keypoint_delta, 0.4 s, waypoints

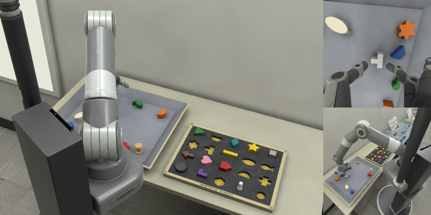R -223 1165 1461, 2 100 3, 39 -3 92, 50, tips 0 -38 176, 30 125 157, 0 36 178, -30 124 157. Base. Camera 2042, 1 64 77, 100 -2 0

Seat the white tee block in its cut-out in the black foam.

R500503500498501496500501505t500500500i500500500m500500500r500500500 B500500500
